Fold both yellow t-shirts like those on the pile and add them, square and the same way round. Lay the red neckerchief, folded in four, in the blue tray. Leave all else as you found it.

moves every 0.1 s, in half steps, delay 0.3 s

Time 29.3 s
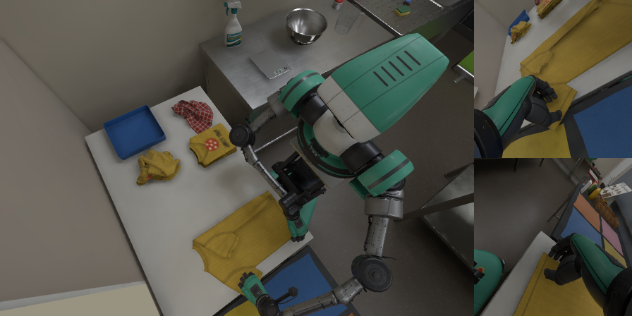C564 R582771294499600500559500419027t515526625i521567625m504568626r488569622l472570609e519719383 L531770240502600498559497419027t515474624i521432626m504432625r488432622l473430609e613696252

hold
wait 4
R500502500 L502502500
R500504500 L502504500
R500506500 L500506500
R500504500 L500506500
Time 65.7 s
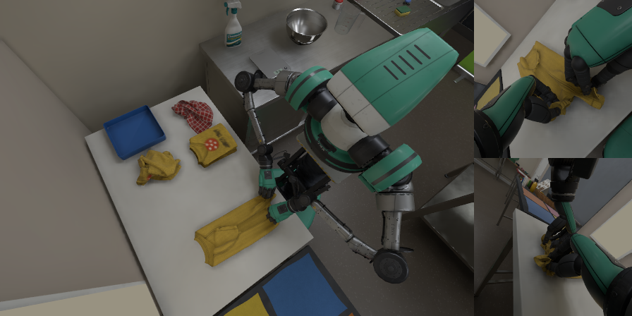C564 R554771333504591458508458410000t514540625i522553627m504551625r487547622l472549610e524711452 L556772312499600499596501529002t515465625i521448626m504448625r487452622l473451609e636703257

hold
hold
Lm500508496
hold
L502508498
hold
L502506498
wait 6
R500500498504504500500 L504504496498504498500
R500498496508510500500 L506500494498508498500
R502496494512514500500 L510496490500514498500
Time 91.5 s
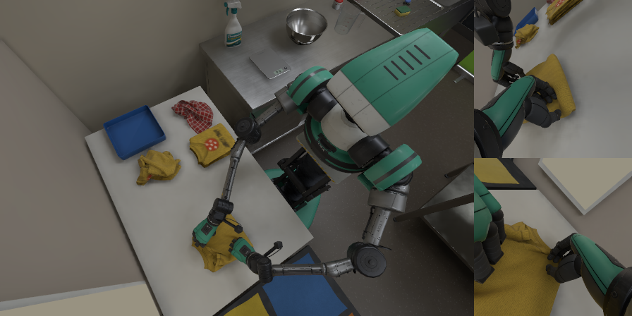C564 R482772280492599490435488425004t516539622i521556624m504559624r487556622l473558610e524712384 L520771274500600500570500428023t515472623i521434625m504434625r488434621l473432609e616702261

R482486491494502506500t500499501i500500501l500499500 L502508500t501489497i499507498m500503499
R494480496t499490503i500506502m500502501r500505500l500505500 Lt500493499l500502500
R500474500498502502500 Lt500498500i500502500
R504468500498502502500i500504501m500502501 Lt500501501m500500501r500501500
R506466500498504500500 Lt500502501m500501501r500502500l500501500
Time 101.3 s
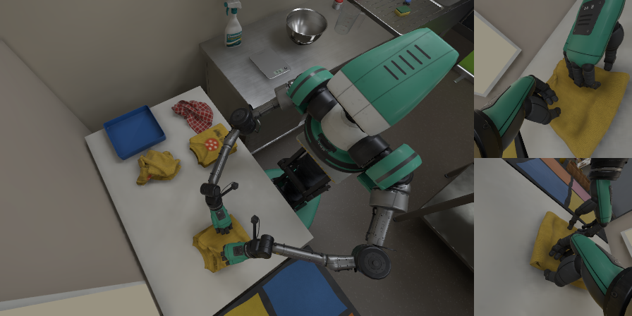C564 R503773301501600499545499411030t515524624i521570625m504570625r487571622l473572610e519713399 L508764271495600499599505513013t515467624i521440625m504439625r488439622l472438609e616698259

L471510483
L467504479500500502500
L467502477498500504500
L469502479498500506500
L469502479498500506500
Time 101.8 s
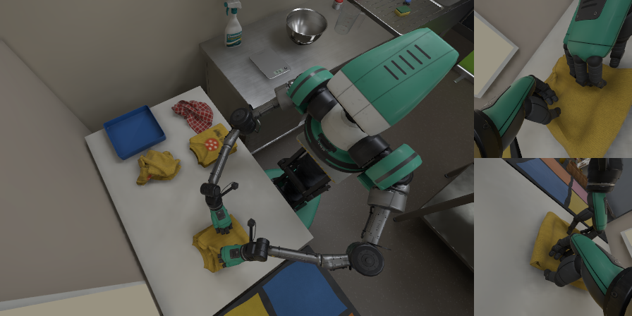C564 R503773301501600499545499411031t515524624i521570625m504570625r487571622l473572610e519713399 L503769268495600500599505512013t515467624i521440625m504439625r488439622l472438609e611700262

L469502477500500506500
L469502479500500506500
L469502479498500508500t499499500
L469502479498500508500e476502515
Rm500502502 L469500479498500508500e477500517
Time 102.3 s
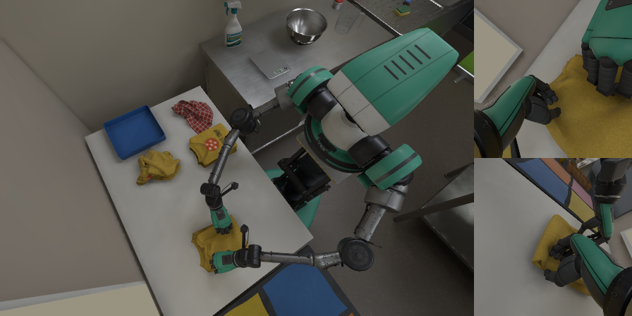C564 R503773301501600499545499411031t515524624i521570625m504570625r487571622l473572610e519713399 L495769263490600499599510512013t515467625i521440625m504439625r488439622l472438609e605702266

L467496477498500510500
L475490481498500510500
L488486488500500508500t500499499
L498478494
L502470496
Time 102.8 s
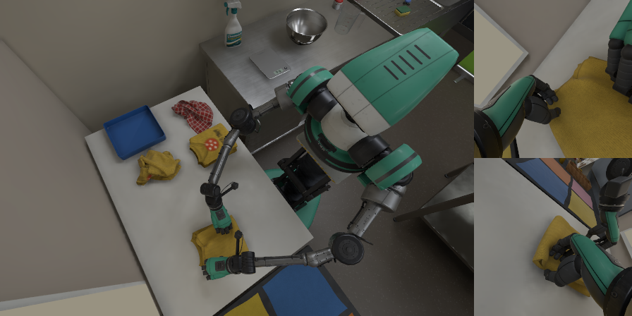C564 R503773301501600499545499411031t515524624i521571626m504570626r487571622l473572610e519713399 L487769257483599498598517511012t515467625i521440625m504439625r488439622l472438609e599702270

Rm499503500 L504466498500500502500t500501500
Ri501501500 L506466500
L506470500
Rm500502501 L504476500500500500500
L504486500
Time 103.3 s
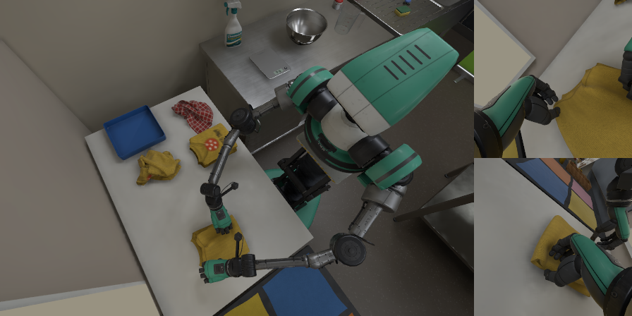C564 R503773301501600499545499411031t515524624i521570626m504570625r487571622l473572610e519713399 L487762256480598498597521511012t515466624i521440625m504439625r488439622l472438609e602700267

Ri500500501 L502494502500500500500
hold
Rm500502501
hold
Ri500500499
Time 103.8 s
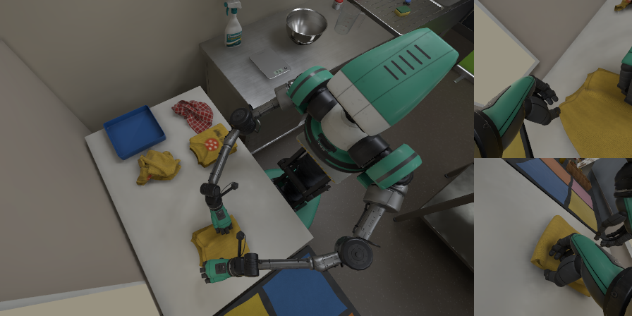C564 R503773301501600499545499411031t515524624i521570626m504570625r487571622l473572610e519713399 L488757257479598498597521511012t515467624i521440625m504439625r488439622l472438609e604698266

Rt500499500i500501499 Lt500502501i500498500m500499500r500499500l501498500
R500500502504502500500m500503501r500501500l500501500 L506494494500502500500t500507501i500493500m500493500r500493500l501492500
R502484502504506500500i500502500m500504501 L520484485500508500500t500510500i500490500m500490500r500491500l501491500
R504466500502510500500 L533472477500514502500r500492500l500492500
R504452500502514500500 L545462473500520502500
R506456500502520500500i500499500m500499499 L549464474500520500500
R508472498500526500500m500498499 L545472479500518500500e539488479
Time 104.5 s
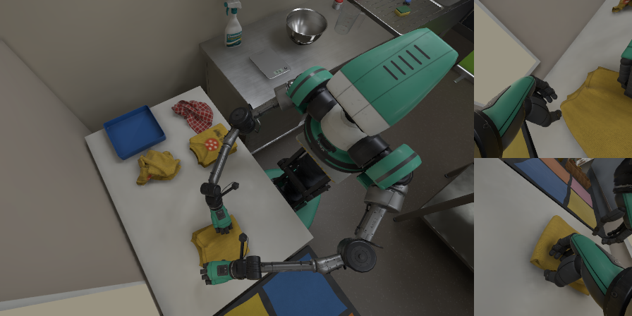C564 R503770301502600501542500409034t515523624i521572625m504573626r487571622l473573610e518712400 L491754254479598499598521506031t515476624i521430625m504430625r488430622l473428609e608697263

R508488498498530500500 L538480485502516502500
R508492496496530500500m500499500 L534482485502514502500
R510492494496530500500m500499500 L532486487502512502500
R514492492498530500500 L530486487500512502500
R514494492498532500500 L530488491500514500500
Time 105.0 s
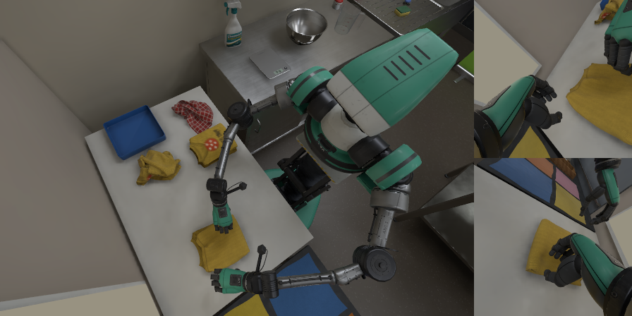C564 R505763300501600500519500402033t515523624i521571625m504572625r487571622l473573610e516711406 L502747249477597502597523491033t515477624i521429625m504429625r488428622l473427609e619696258

R514494490498532502500e498498506 L528490491502514500500
R514496490498532502500e498498504 L526490491502514502500
R516496489496530500500 L526490491500514502500
R516498489498530500500 L526492493500514502500
R516498489498530500500 L524490493502512502500
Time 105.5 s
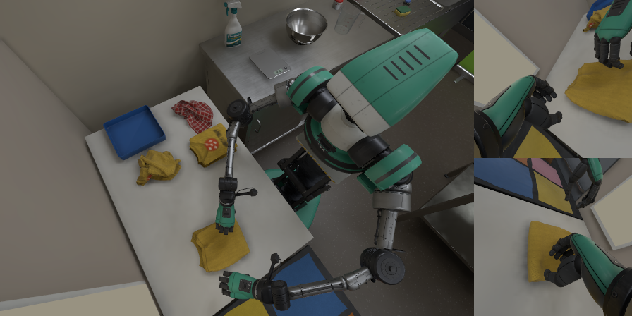C564 R508761297500600498491498400033t515523624i521571625m504571625r487571622l473573610e515711408 L510744246476597505595524479033t515477624i521429625m504429625r488428622l473427609e625696256

R516498489498532502500 L524492493502512502500
R514498492496532502500 L524492493500514502500
R512500492496532502500 L524492493500514502500
R512500492498530502500 L524492493502512502500
R514502494498530502500 L526492493502512502500
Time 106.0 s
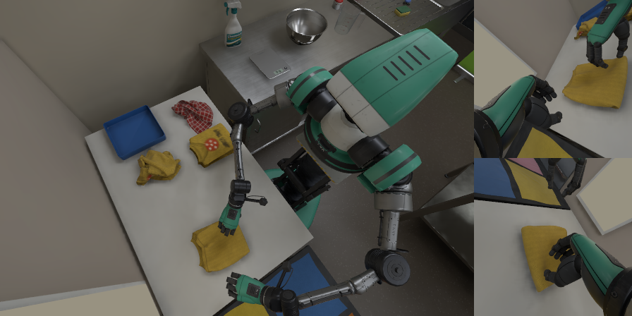C564 R512761295498600495463495407033t515523624i521571625m504571625r487571622l473573610e517714406 L516742244475596508591526468033t515477624i521429625m504429625r488428622l473427609e629697256

R514504494498530502500 L526494493502512502500
R512506494498530502500 L524492493502512504500
R512508494498532504500 L522492495502512504500
R512512496498532504500e515510473 L522492495502512504500
R512512494498530504500 L524494495502512504500
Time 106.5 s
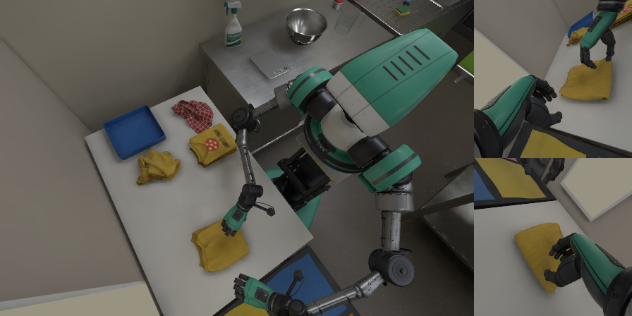C564 R515761293496600494439493421033t515523624i521571625m504571625r487571622l473573610e521718401 L523740243474596512586529458033t515477624i521429625m504429625r488428622l473427609e632698255

R510512494498530504500 L524494493502512504500
R512514496500530502500 L522494495502512502500
R512514496500528502500 L520496497502512502500
R510514496498526502500 L516496497502510502500
R508512498498522502500 L514498498502508502500
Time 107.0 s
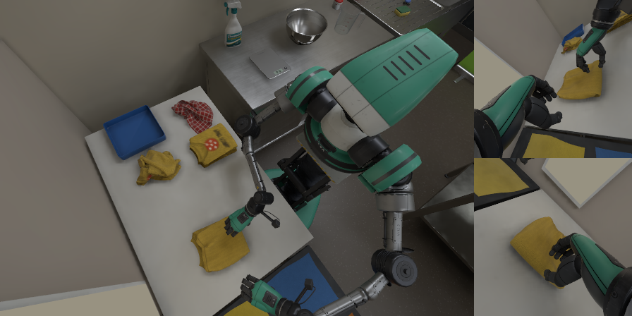C564 R518765292491599495419490442033t515523624i521571625m504571625r487571622l473573610e526721394 L529738241472594517580533450033t515477624i521429625m504429625r488428622l473427609e635698255

R504508500500516502500 L510498500502506502500
R504504500500508502500 L506498500
L502498500500502500500
hold
hold
